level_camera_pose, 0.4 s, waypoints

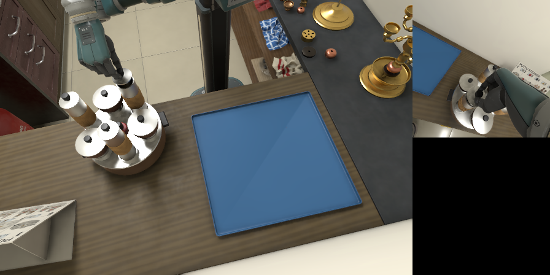R -261 516 442, 14 99 1, 10 0 -99, 5, tips 15 32 124, 15 60 125, 6 45 63, -10 43 56, -22 42 51. Base. Camera 811, -5 90 43, 100 5 0
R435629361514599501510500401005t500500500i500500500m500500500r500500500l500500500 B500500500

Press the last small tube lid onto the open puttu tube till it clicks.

R435633360514599501510500401000t502528488i506473487r500499500l501500501
